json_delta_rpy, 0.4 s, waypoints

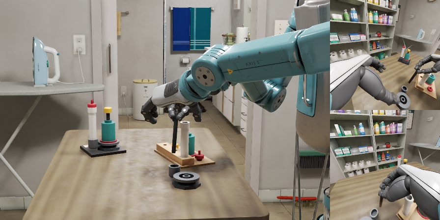R 470 29 875, 37 59 -71, 86 -51 3, 3, tips 15 38 124, 21 57 125, 4 56 125. L 466 208 912, -12 -70 -71, -99 16 1, 83, tips 15 2 124, 21 -96 126, 4 -96 126. Base. Camera 417 1245 1136, 7 -98 -20, -100 -7 0

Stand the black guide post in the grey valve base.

{"right": {"position": {"x": -38.6, "y": 61.6, "z": -20.6}, "rotation": {"roll": 1.5, "pitch": -1.8, "yaw": 0.4}, "grip": 0.00, "thumb": {"thumb_x": 1.1, "thumb_y": 12.9, "thumb_z": -4.7}, "index": {"index_x": -0.6, "index_y": -8.7, "index_z": -3.3}, "middle": {"middle_x": 0.8, "middle_y": -4.2, "middle_z": -2.1}}, "left": {"position": {"x": -0.1, "y": -0.1, "z": 0.2}, "thumb": {"thumb_x": 0.2, "thumb_y": -0.1, "thumb_z": 0.0}, "index": {"index_x": 0.0, "index_y": -0.2, "index_z": 0.0}, "middle": {"middle_x": 0.0, "middle_y": -0.2, "middle_z": 0.0}}, "base": {"forward": 0.1, "left": 0.0, "turn_left": 0.0}}
